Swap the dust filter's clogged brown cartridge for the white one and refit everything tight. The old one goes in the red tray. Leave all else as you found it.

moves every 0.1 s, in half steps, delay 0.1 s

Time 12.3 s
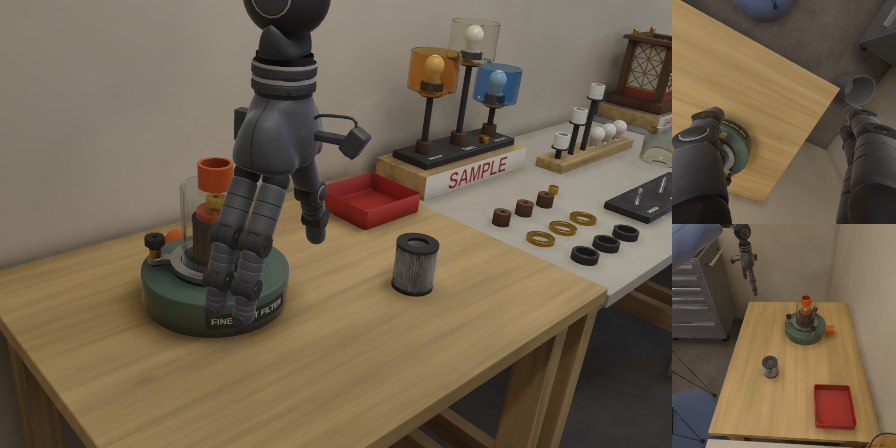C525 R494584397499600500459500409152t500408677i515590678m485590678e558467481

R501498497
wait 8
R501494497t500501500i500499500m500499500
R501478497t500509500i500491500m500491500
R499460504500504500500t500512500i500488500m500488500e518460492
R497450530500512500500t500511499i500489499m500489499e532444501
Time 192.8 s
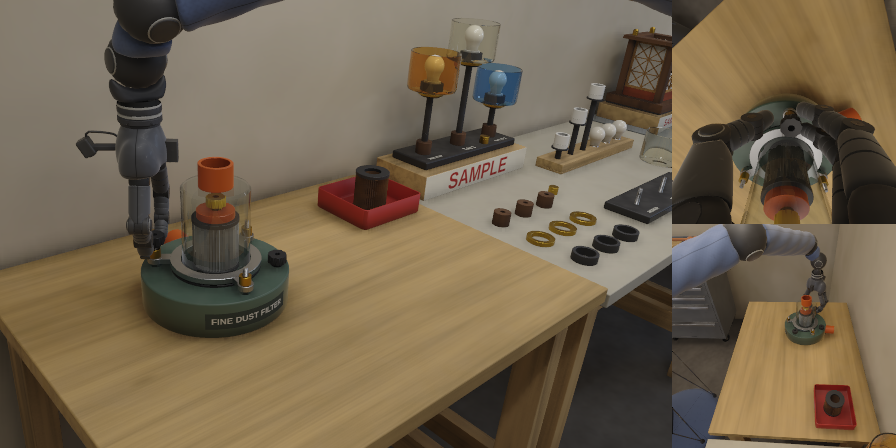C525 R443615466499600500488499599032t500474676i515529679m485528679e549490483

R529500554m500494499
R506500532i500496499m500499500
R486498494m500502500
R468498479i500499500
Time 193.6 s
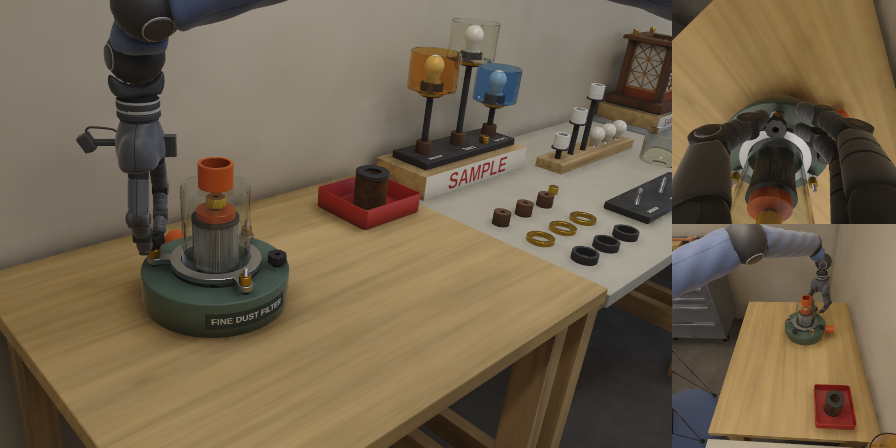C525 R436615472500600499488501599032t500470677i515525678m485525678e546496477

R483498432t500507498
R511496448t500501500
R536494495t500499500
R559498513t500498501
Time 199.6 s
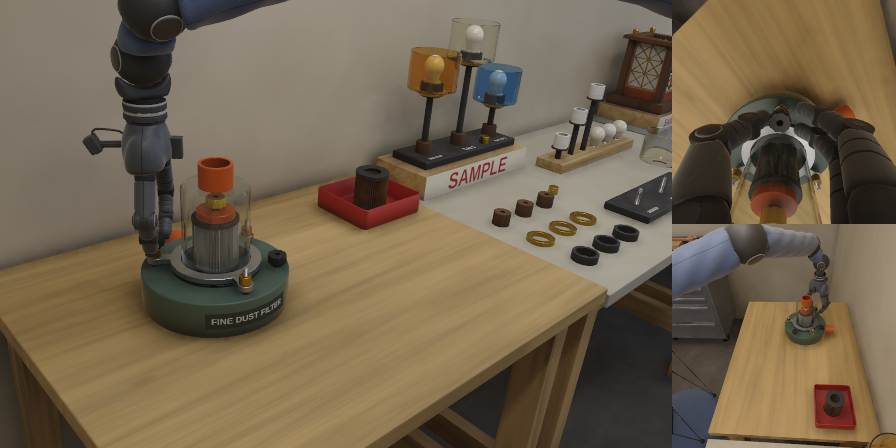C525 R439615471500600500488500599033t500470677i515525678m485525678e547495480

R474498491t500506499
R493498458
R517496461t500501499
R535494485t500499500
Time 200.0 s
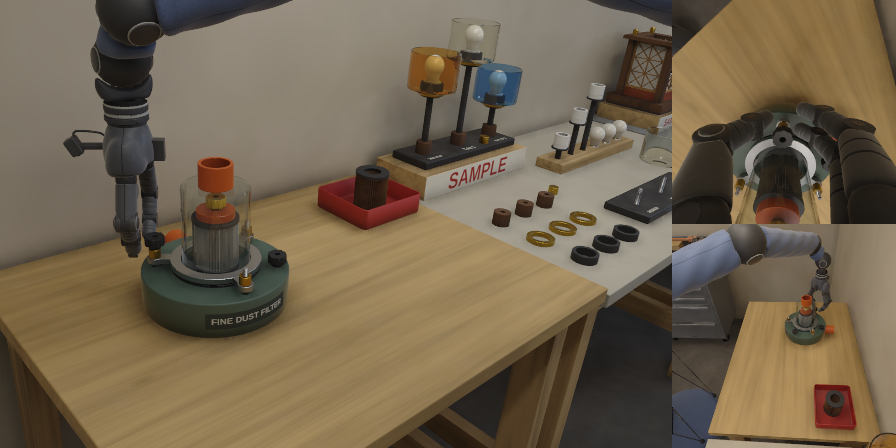C525 R437616467500600500488500599029t500475676i515525678m485528679e545495476

R547496498
R552498498m500494498
R541498517m500493498
R526500536i500495499m500498499
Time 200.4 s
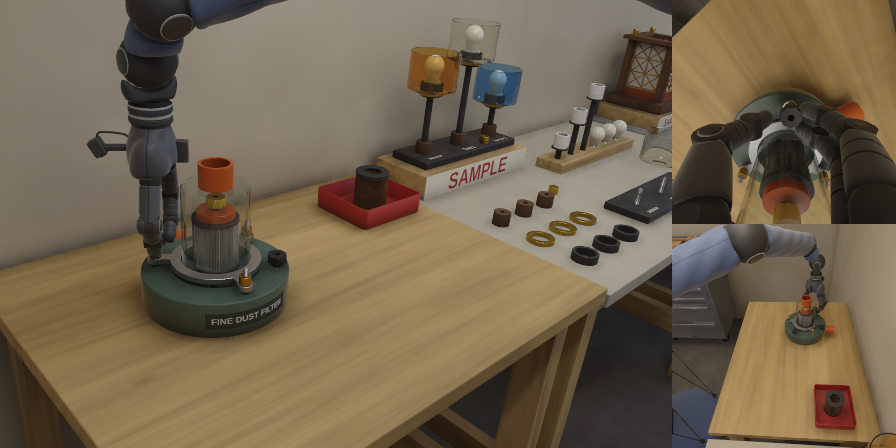C525 R446615468499600500488500599030t500474676i515529678m485525678e551490486

R503498524m500500501
R484498501i500498500m500501501
R469498489
R463498495
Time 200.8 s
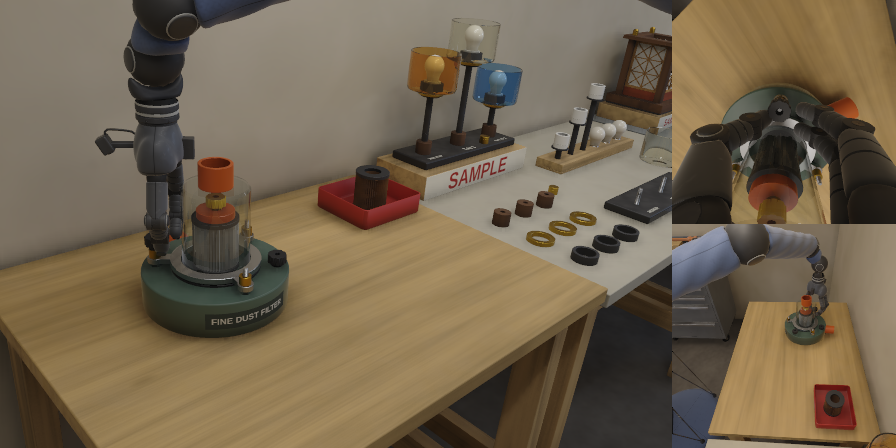C525 R443616470500600500488500599031t500471677i515525678m485525678e549492484

R461498508
R461498516t500504499
R474498489t500506499
R491498459
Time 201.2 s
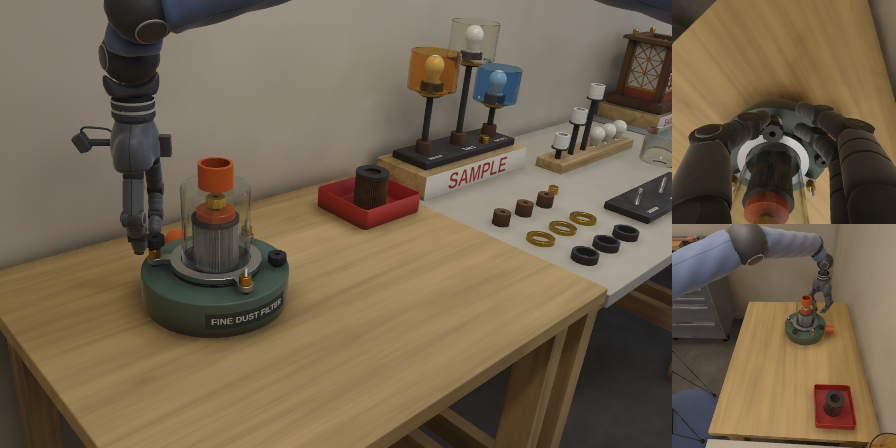C525 R436616471500600499488501599029t500473677i515525678m485525678e545497476

R515496462t500502500e497506499
R536494487t500499500
R549496497
R552498498m500495498
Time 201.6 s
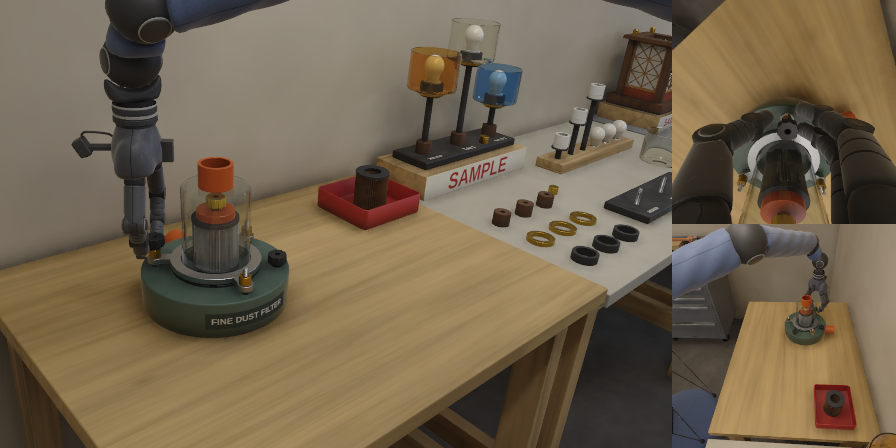C525 R441616467500600500488500599030t500474677i515525678m485529679e548493482

R539498517m500494498
R525500534m500498499
R503498522i500496499
R483498499i500499500
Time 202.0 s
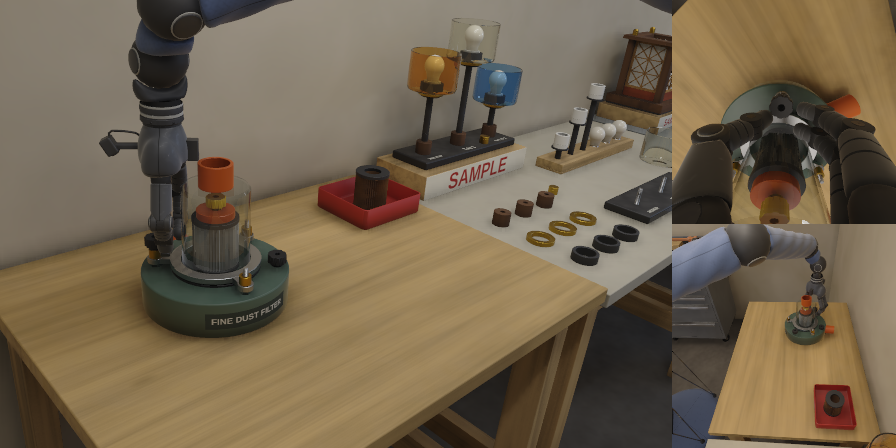C525 R446616471499600500488500599029t500473677i515525678m485524678e551491488

R469498489m500501501
R463498495
R459498509
R461498516t500504499
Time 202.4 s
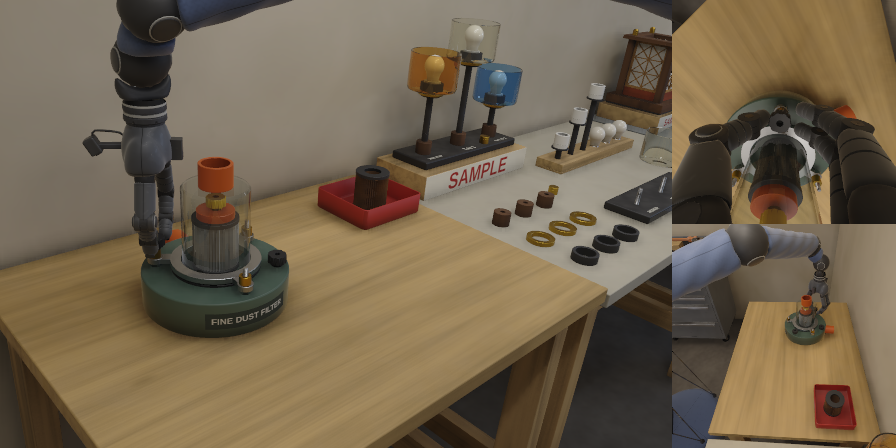C525 R439616471500600500488500599033t500469678i515525678m485525678e547495480

R476496489t500506499
R492496461
R515494462t500502500
R535494485t500499500
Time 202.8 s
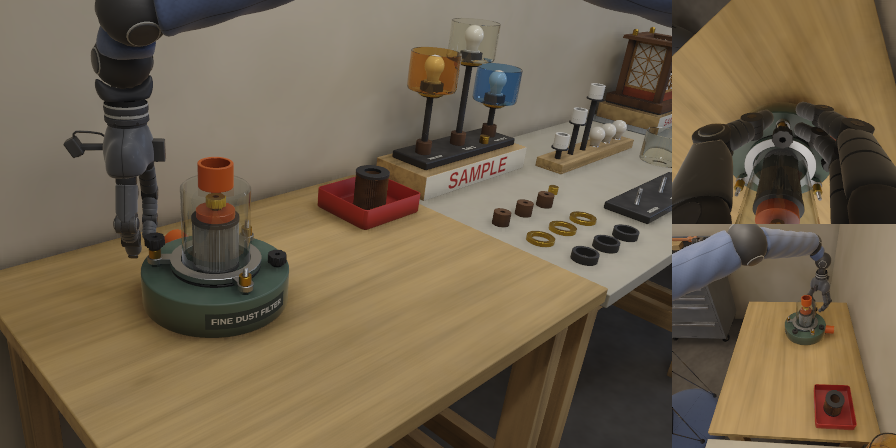C525 R437616466500600500488500599029t500475677i515525678m485528679e545496476

R549496497m500497499
R552500498m500494498
R540498519m500493498
R525500534m500498499
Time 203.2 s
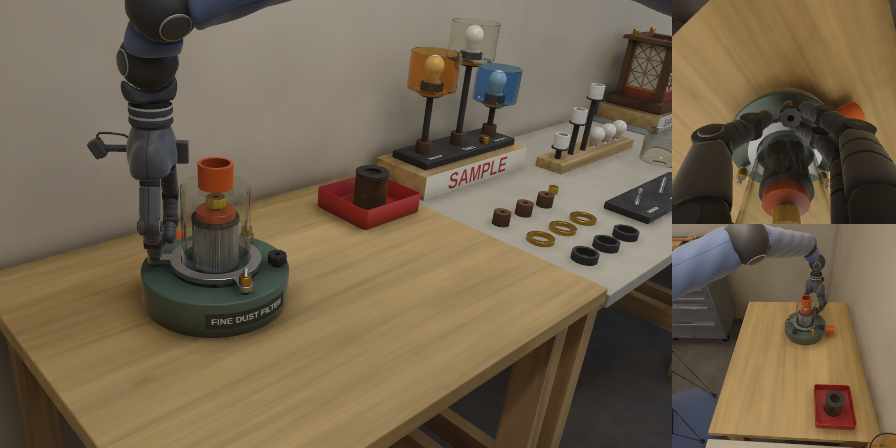C525 R446616468499600500488500599030t500474677i515528679m485525678e550491487

R503498522i500496499
R485498500
R486498490m500501501
hold
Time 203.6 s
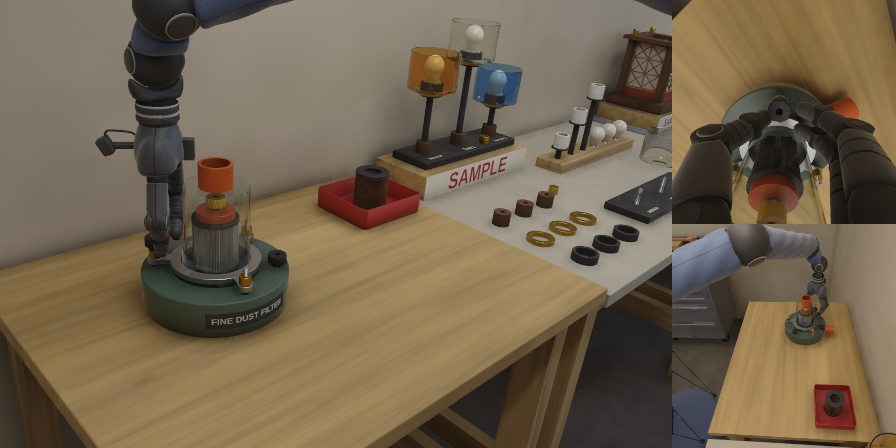C525 R445616470500600500488500599030t500472677i515525678m485524678e550492486

hold
hold
R485496498t500502499
R472496496t500503499
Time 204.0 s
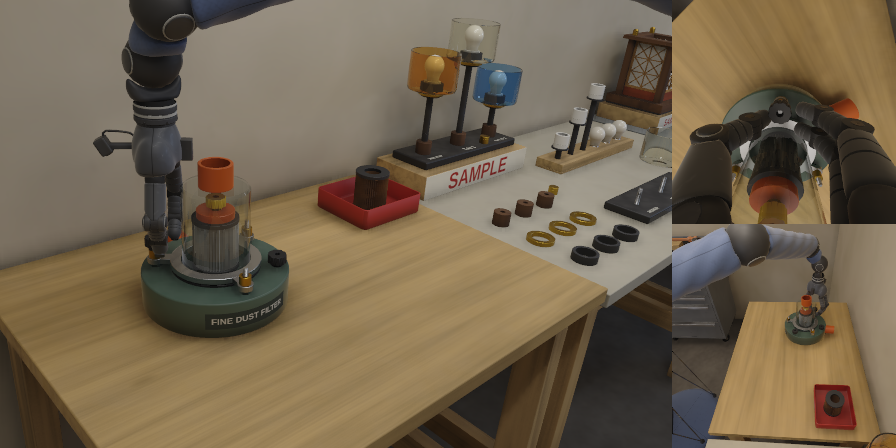C525 R444616470500600500488500599032t500470677i515525678m485525678e549493485

R484498488
R505498484500496500500t500505499
R513496489500476500500t500504499
R509496495500456500500t500501500
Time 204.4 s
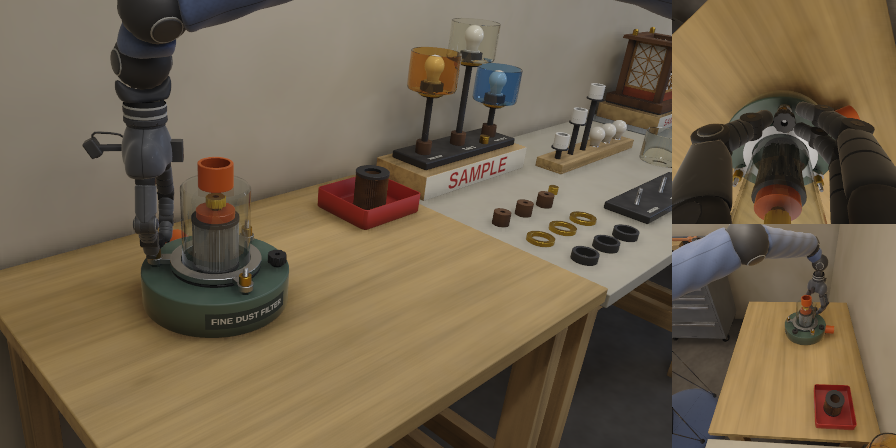C525 R442616468500600500480500598028t500475676i515525678m485525678e548492483

R503496497500446500500t500499500
R501498497501448502500t500503501i500496500m500495500
R501498497500468500500t500504501i500495500m500494500
R501496497500490500500t500505500i500495500m500494500
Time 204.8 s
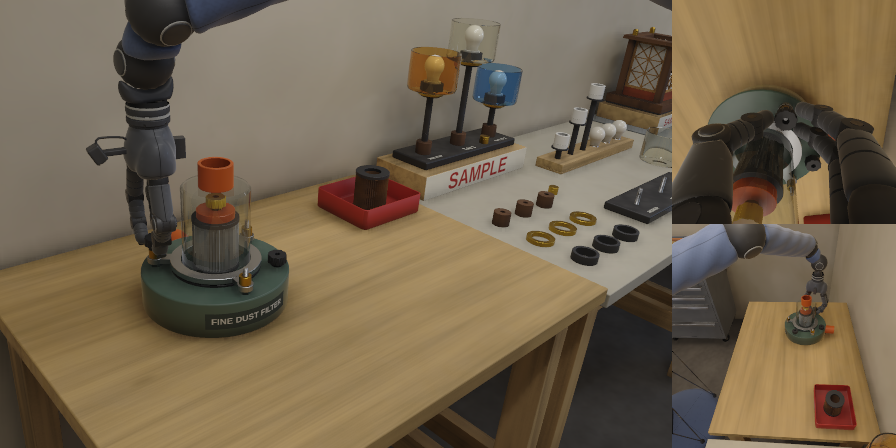C525 R443616468500600500449500586023t500477677i515522678m485522679e549488480

Rt500501500i500499500m500499500
Rt500514494i500490496m500489496
Rt500527487i500480492m500480491
R501498497500502500500t500533482i500474488m500474488
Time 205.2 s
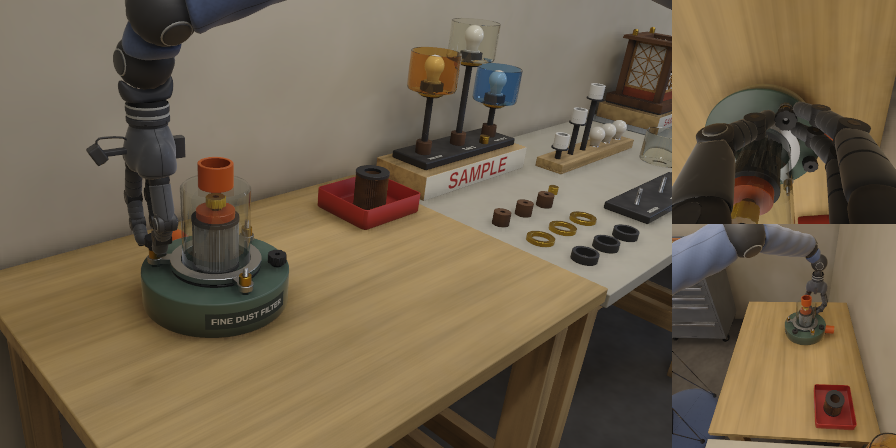C525 R443616468500600500448500586018t500479676i515520678m485519678e549488480

R501496497500518500500t500532483
R501494497500536500500t500534482i500473488m500474488
R499494498500544500500i500472488
R499494498500546500500t500534481m500474488
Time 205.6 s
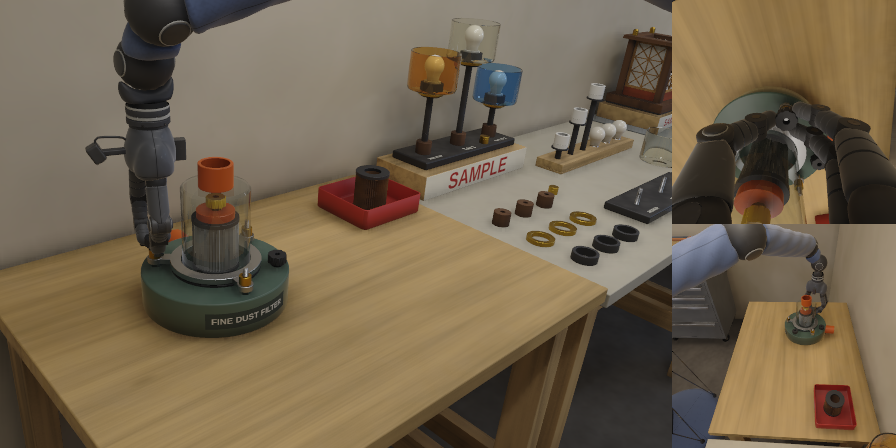C525 R443616468500600500468500595016t500480676i515520677m485518677e549491482

R499494498502546499500
R499494498502546499500
R499494498500546500500
R499494498500548500500
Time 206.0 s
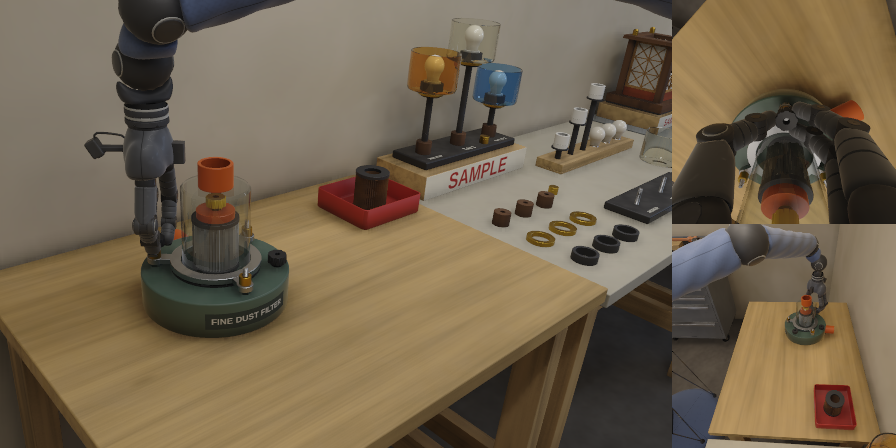C525 R443616468500600500501500600016t500480675i515520677m485518677e548494484

R499494498500548500500
R499494498500544500500
R499494498500526500500
R502494499500510500500
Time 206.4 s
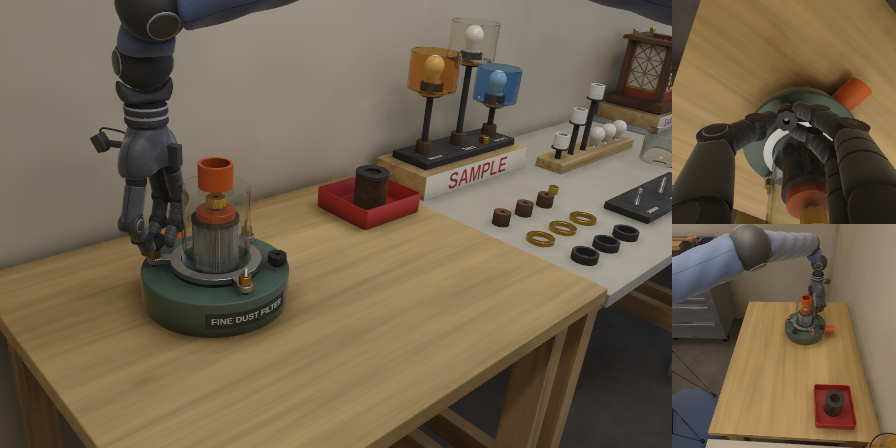C525 R442616468500600500529500596016t500480675i515520677m485518677e548497485

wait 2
Rt500518492i500485495m500487495
Rt500499500i500499500m500499500
Rt500499500i500501500m500501500
Rt500498500i500503500m500503500
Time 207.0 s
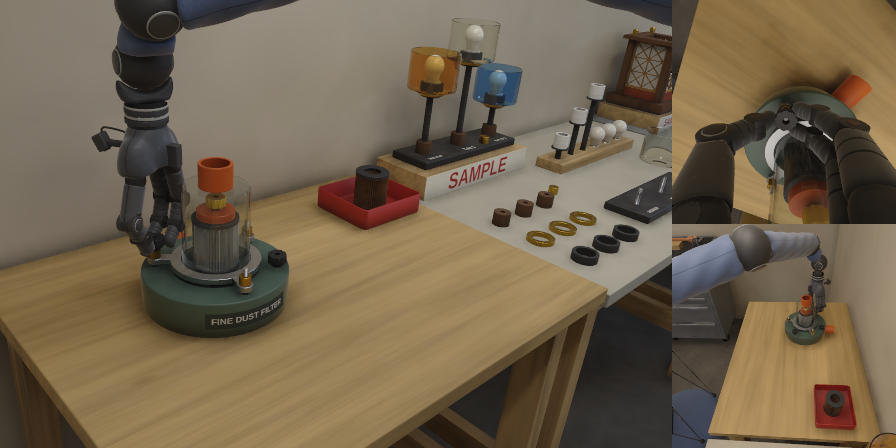C525 R442616468500600500530500595020t500477676i515520678m485519678e548497485

Rt500498500i500504500m500504500
Rt500496500i500505500m500506500
Rt500495500m500506500
Rt500497500
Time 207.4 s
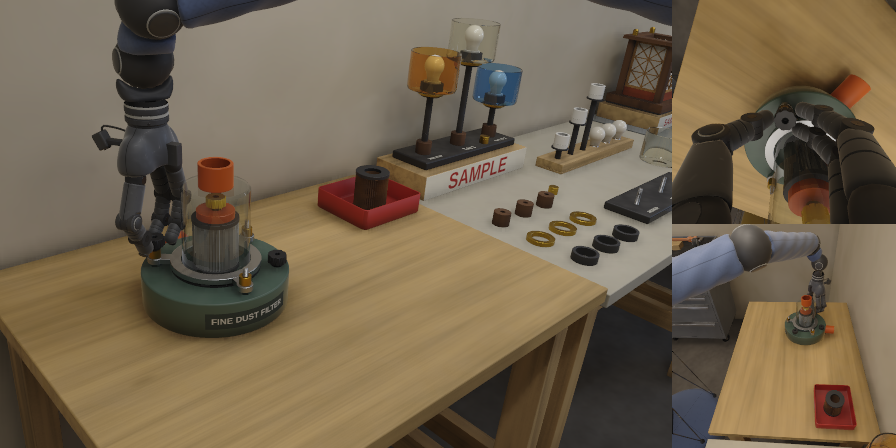C525 R442616468500600500531500595029t500473676i515526678m485524678e548497485

R501498496
Ri500501500
hold
hold
R501470497
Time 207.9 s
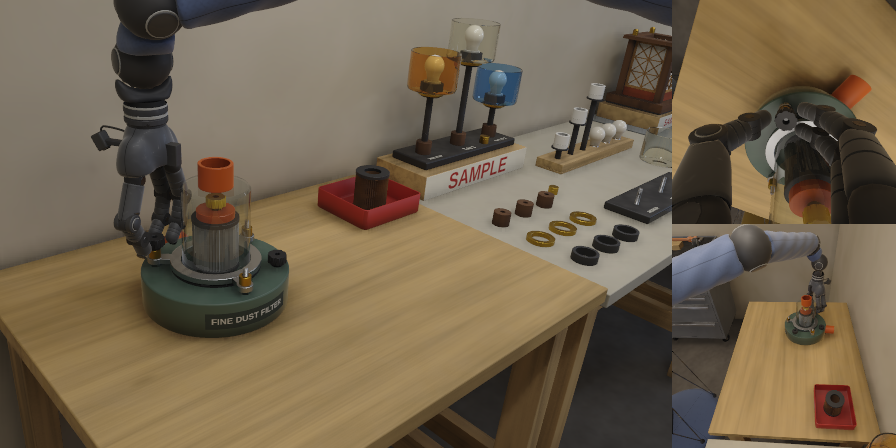C525 R442616468500600500531500595032t500472676i515527678m485527678e548497485

R503448501500502500500
R502454518500512500500
R505478542500526500500
R515490575502544499500
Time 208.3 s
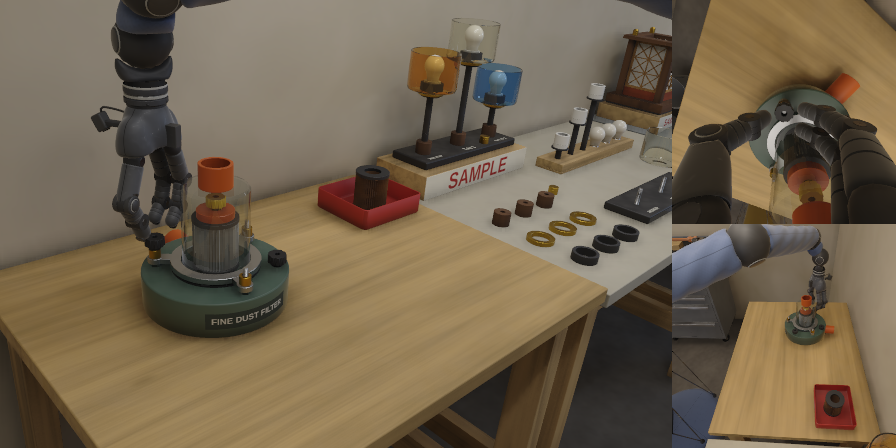C525 R442608471500600500537500593032t500472676i515527678m485527678e550494487

R532492595502558499500
R559502586500562500500
R574512569500558500500
R563520541500540500500
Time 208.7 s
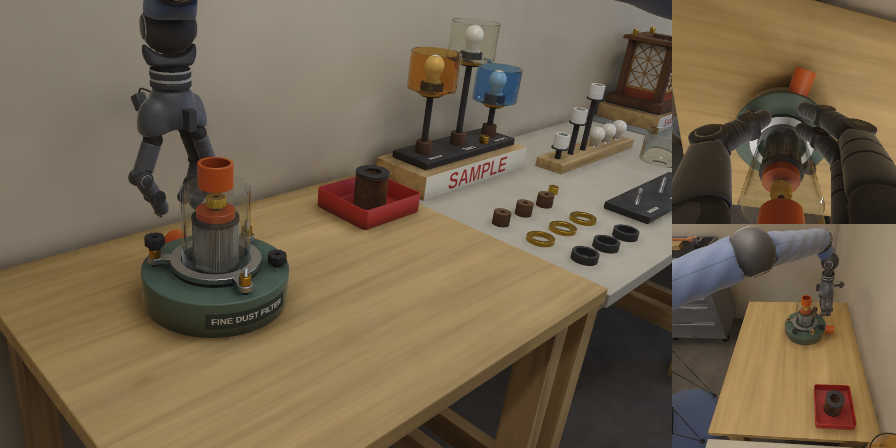C525 R451609490500600500572500570032t500472676i515527678m485527678e560495506

R536522516500522500500
R515514500501510497500
hold
hold
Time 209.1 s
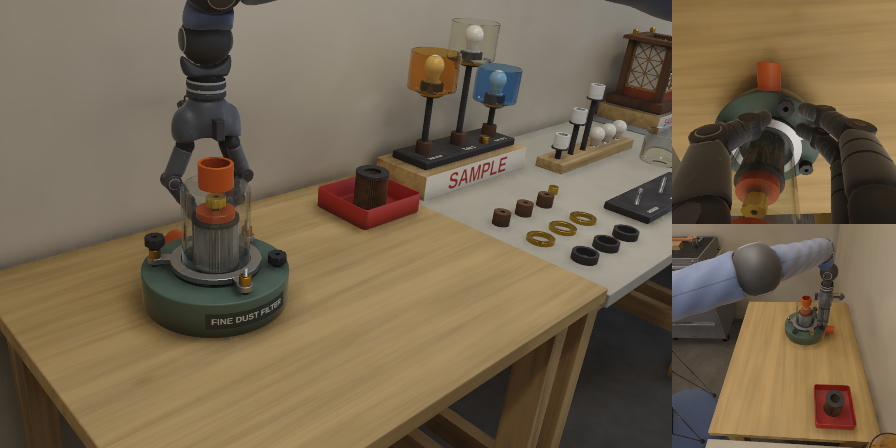C525 R458612494500600500582500558033t500472676i515527678m485527678e563497511

hold
hold
hold
R501522497
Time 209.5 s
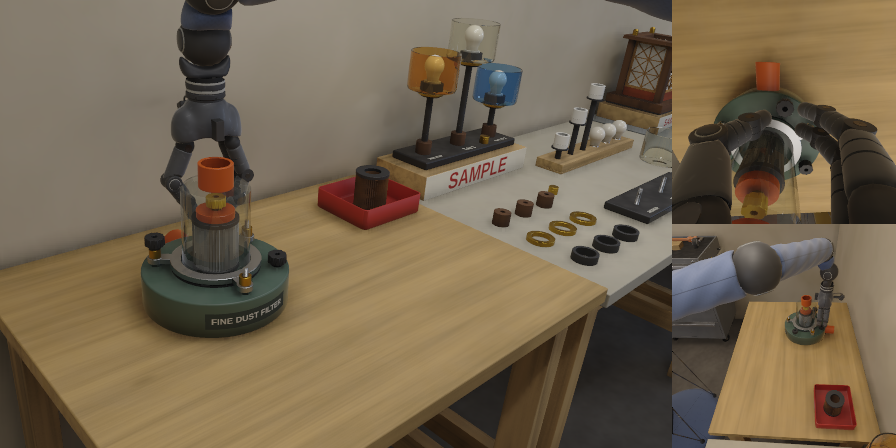C525 R458612494500600500582500558033t500472676i515527678m485527678e563497511

R501546496
R501550497
R501536497
R503516497
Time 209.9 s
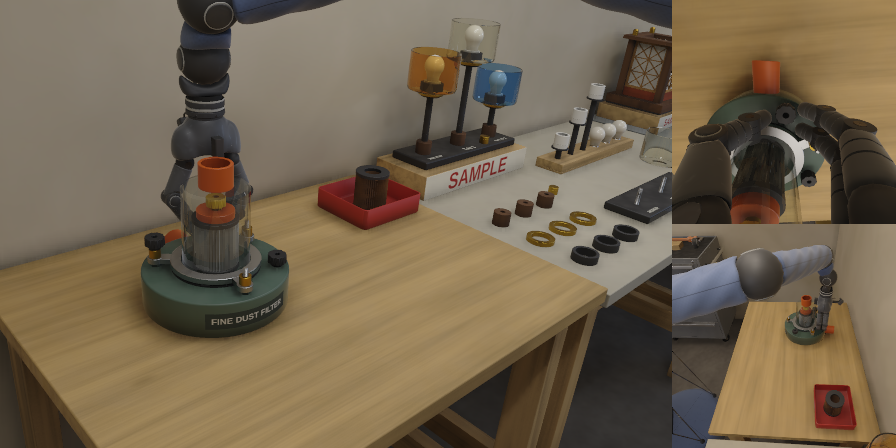C525 R458621494501600500582499558033t500472676i515527678m485527678e562503511

R503502497
hold
Rt500503500i500496500m500497500
Rt500504500m500496500
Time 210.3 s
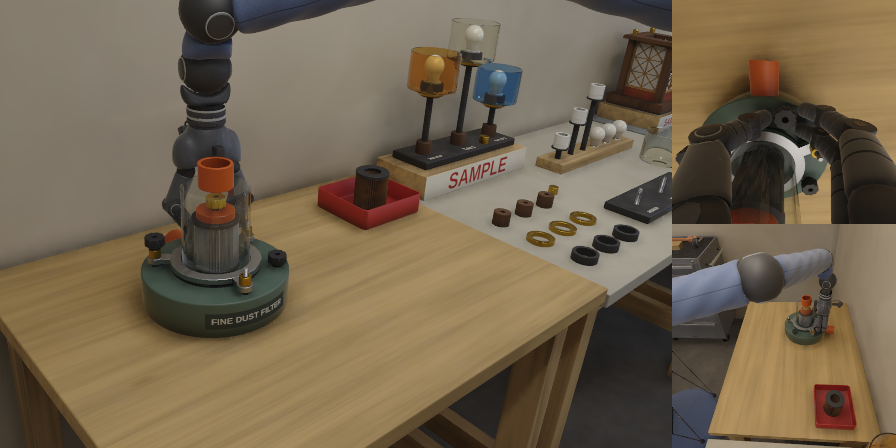C525 R458623494500600500582500558032t500472676i515527678m485527678e562504512

Rt500504500i500495500
Rt500504500i500495500m500496500
Rt500504500i500495500m500496500
Rt500499500i500500501
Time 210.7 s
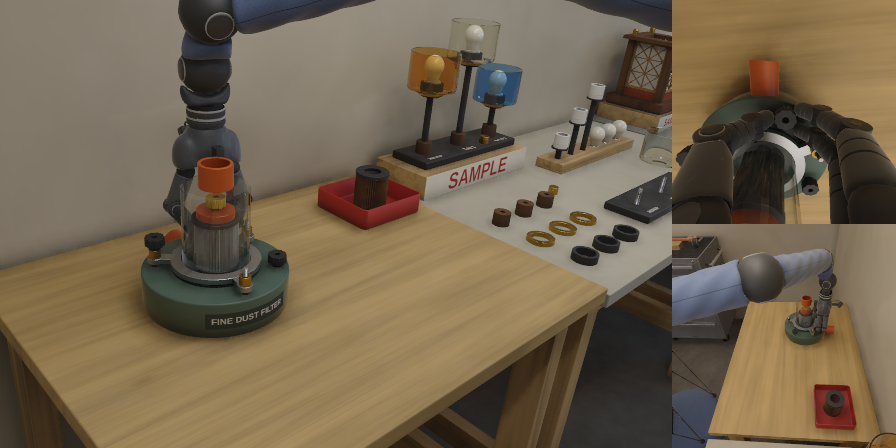C525 R458623494500600500582500558023t500476676i515522678m485522678e562503512

Rt500502499i500498499m500499500
Rt500508497i500493497m500496498
Rt500513495i500490496m500493497
Rt500507498i500495498m500497499
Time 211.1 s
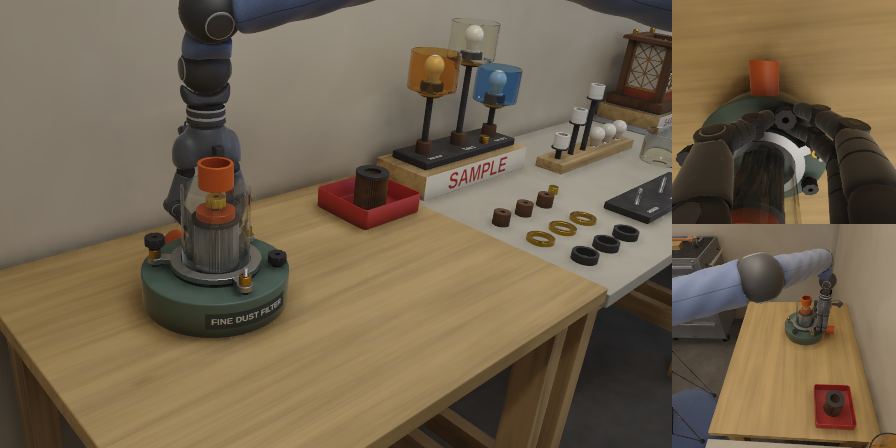C525 R458623494500600500582500558020t500478676i515521678m485519677e562503512

Rt500507498i500493498m500497499
Rt500507498
Rt500508498i500491498m500495499
hold
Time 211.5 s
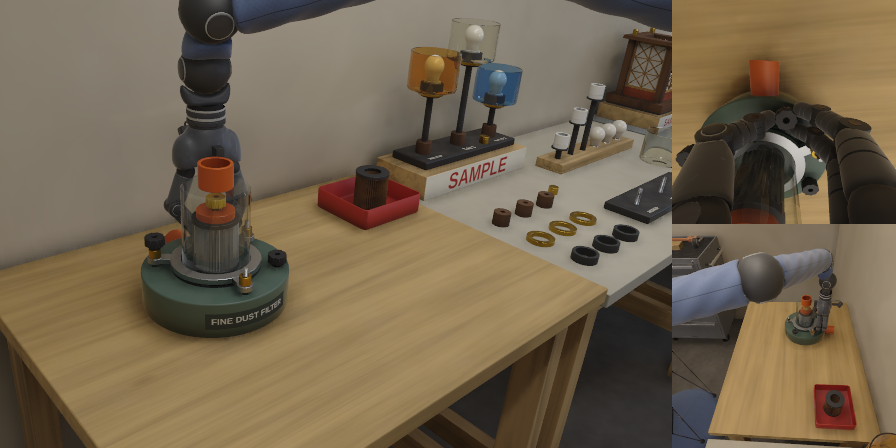C525 R458623494500600500582500558019t500479676i515521678m485519677e562503512

Ri500491497
R501494497
R501480497
R503460497500502500500
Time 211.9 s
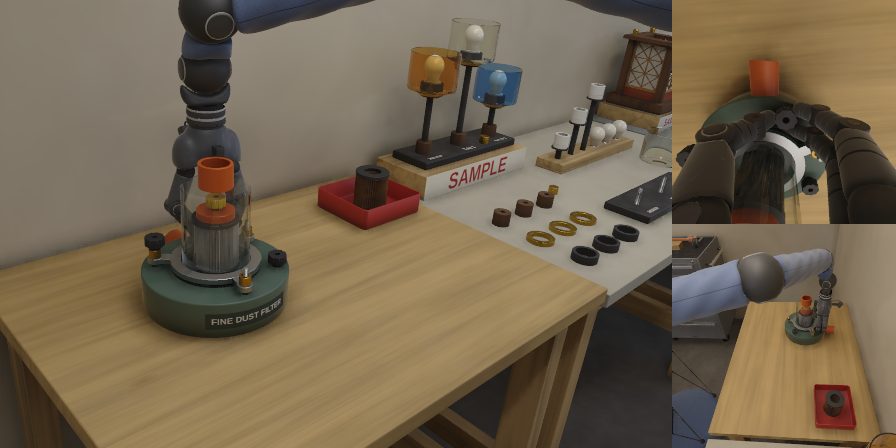C525 R458622494500600500582500558019t500478676i515521678m485519677e562503512

R509434501500514500500
R516420505500530500500t500509497e517460507
R528426508500548500500t500510496i500491497e523456514
R536442508500562500500t500511496i500490497m500494498e526460517
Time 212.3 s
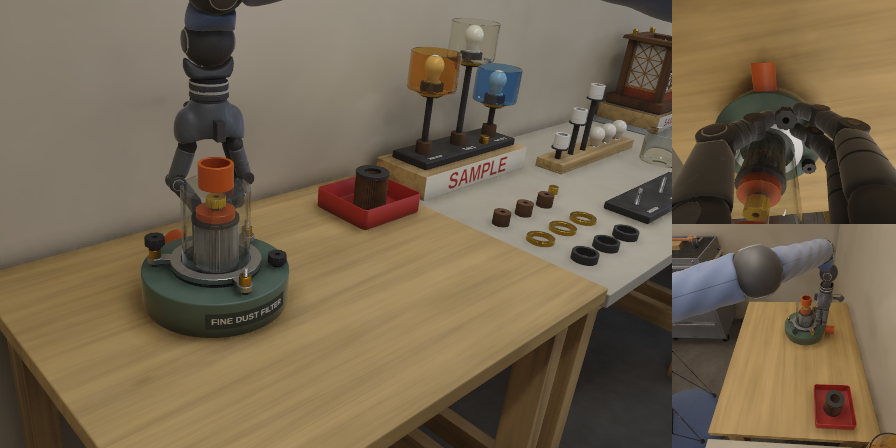C525 R460609495499600500590501544019t500478676i515521678m485519677e567493515

R540466502499570498500t500513495i500489496m500493497e525474519
R541484496501572497500t500513495i500488496m500492497e522494523
R538494486501570497500e515492514
R533496479499564498500t500513495i500487495e512496513
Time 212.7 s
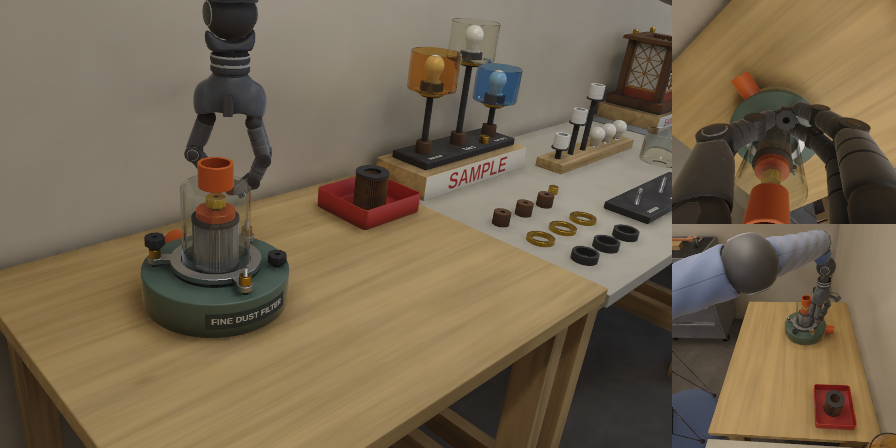C525 R469603495500600500600500494018t500479676i515521678m485518677e573488520

R524494478500550500500e507504510
R516498484500534500500
R508498491499516498500
R503498495499504498500t500511496i500489496m500494498
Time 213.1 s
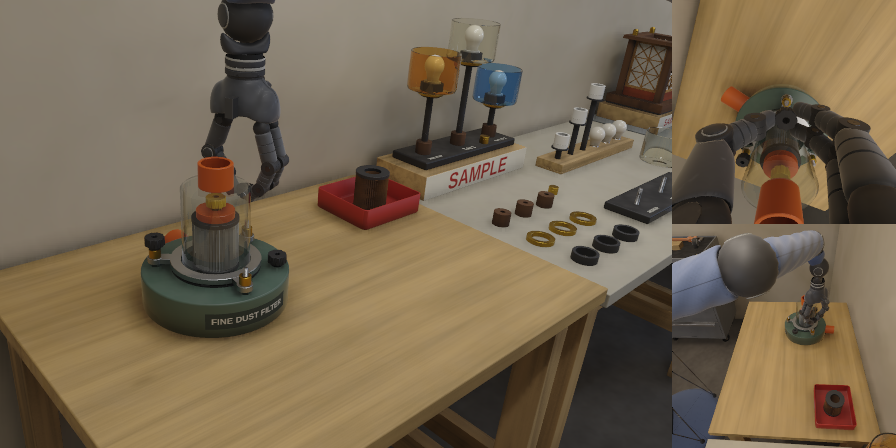C525 R473602492499600500592501461018t500479676i515520678m485518677e575488522

Rt500509497i500491497m500496499
hold
R504500499
R502516499
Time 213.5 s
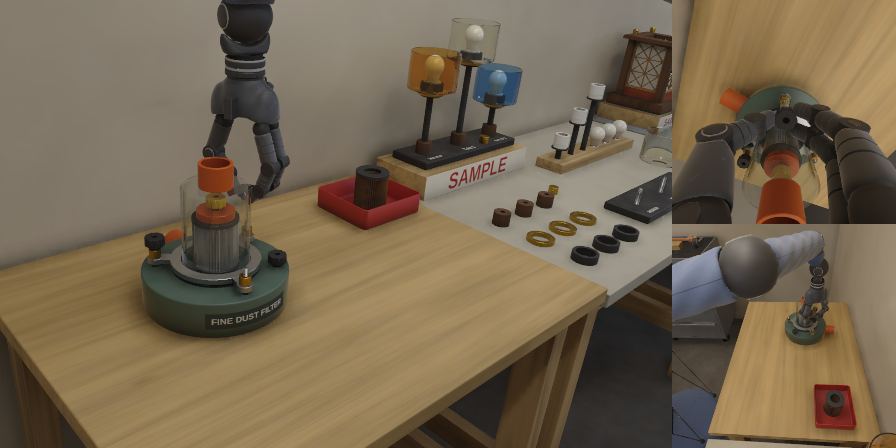C525 R473603491500600500592500461018t500479676i515521678m485519677e575488522

R501534502
R501542502
R502538499
R501528497
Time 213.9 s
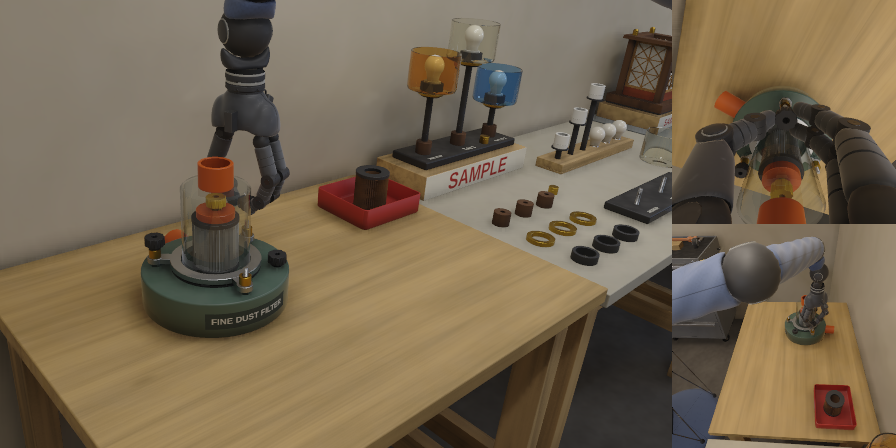C525 R474610492500600500592499461018t500479676i515521678m485519677e574494523

R501516497
hold
R501500497
hold
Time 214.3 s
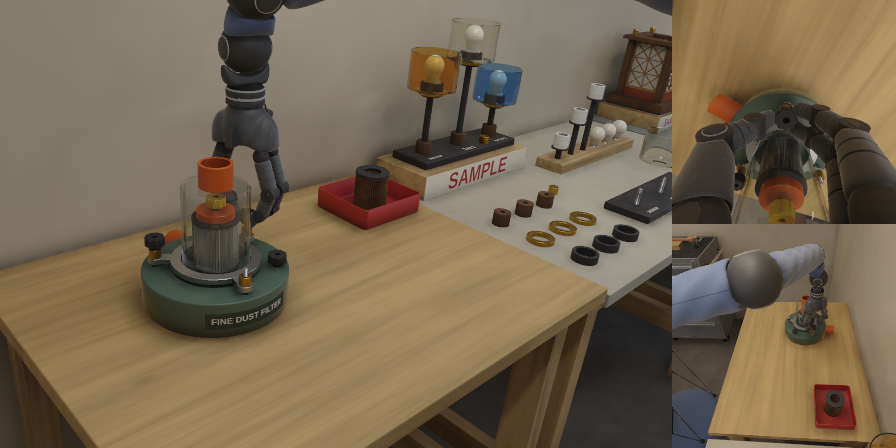C525 R473614492500600500592500461018t500479676i515521678m485519677e573495523

hold
R501498497
R501500497t500507498i500493498m500496499
Rt500502499i500497499m500499499
Rt500499500i500501500m500501500
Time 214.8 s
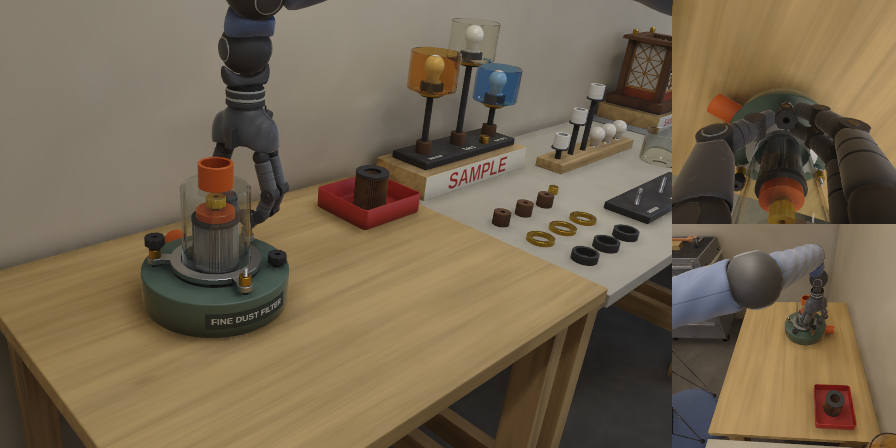C525 R473615492500600500592500461019t500479676i515521678m485519677e573496523

R501496497t500498500i500502500m500502500
Rt500497500i500503500m500503500
hold
Rt500499500
Rm500502500
R499498496t500499500
R487498493m500502501
